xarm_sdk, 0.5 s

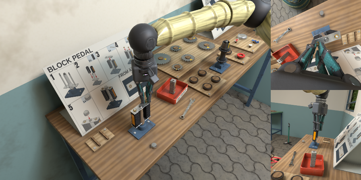R 724 -223 149, 0 0 -100, 88 47 0, 9. Camera 525 294 667, 31 -68 -66, -93 -37 -6
arm.set_servo_cartesian([724.0, -222.6, 148.7, 180.0, 0.2, 118.0])
arm.set_gripper_position(71)

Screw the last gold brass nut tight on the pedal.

arm.set_servo_cartesian([706.8, -221.8, 148.2, 180.2, 0.0, 59.7])
arm.set_gripper_position(44)
